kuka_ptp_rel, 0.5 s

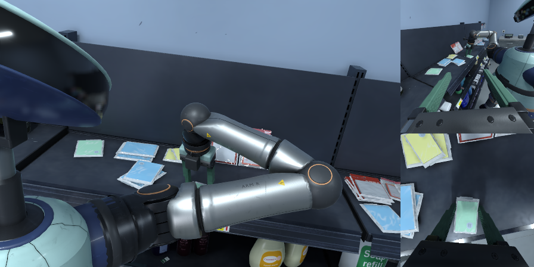R joints 68 131 -43 141 -77 93 78, 196 -457 1118, 16 -29 -94, -87 -49 0, 53. L joints 75 38 -30 88 -41 90 -37, 385 98 1317, -31 -92 -24, -95 31 3, 80. Torso joints 380. Camera -359 43 1588, 69 -60 -40, -62 -78 10

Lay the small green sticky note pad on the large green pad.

R: PTP_REL {A1 -0.73, A2 -0.50, A3 3.72, A4 -1.73, A5 2.35, A6 2.27, A7 -0.47}
R: GRIP(39.9)
